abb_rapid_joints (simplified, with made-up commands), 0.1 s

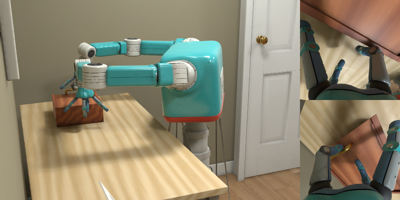R joints 93 23 -69 65 74 -89 -69, 596 -48 113, 26 -5 -96, -60 77 -21, 45, tips 0 -31 125, 96 0 108, 0 27 123, -96 0 108. L joints 88 49 -76 97 -86 85 -13, 483 165 74, -1 0 -100, 20 -98 0, 42, tips 0 27 123, 96 0 108, 0 -28 123, -95 0 110. Torso joints 338. Base. Camera -187 1841 680, 21 -93 -30, -98 -21 -2
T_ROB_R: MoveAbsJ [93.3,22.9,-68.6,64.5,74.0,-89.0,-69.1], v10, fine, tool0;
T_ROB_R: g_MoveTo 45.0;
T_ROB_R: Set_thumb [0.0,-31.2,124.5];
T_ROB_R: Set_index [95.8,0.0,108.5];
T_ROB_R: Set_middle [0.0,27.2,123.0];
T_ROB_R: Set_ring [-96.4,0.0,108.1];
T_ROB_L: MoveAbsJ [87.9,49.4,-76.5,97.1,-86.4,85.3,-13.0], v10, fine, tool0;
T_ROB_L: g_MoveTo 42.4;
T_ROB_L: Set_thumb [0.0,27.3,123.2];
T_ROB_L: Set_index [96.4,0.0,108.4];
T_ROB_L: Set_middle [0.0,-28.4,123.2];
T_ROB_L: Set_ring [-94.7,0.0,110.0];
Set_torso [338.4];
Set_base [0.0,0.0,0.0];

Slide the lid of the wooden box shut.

T_ROB_R: MoveAbsJ [93.5,22.2,-68.5,64.4,74.1,-89.0,-68.9], v60, fine, tool0;
T_ROB_R: g_MoveTo 31.5;
T_ROB_R: Set_thumb [0.0,-21.2,121.5];
T_ROB_R: Set_index [95.9,0.0,108.4];
T_ROB_R: Set_middle [0.0,27.6,122.9];
T_ROB_R: Set_ring [-96.5,0.0,108.1];
T_ROB_L: MoveAbsJ [87.9,49.3,-76.5,97.0,-86.4,85.3,-12.9], v10, fine, tool0;
T_ROB_L: g_MoveTo 44.1;
T_ROB_L: Set_thumb [0.0,28.9,123.5];
T_ROB_L: Set_index [95.8,0.0,108.5];
T_ROB_L: Set_middle [0.0,-28.8,123.3];
T_ROB_L: Set_ring [-96.8,0.0,107.9];
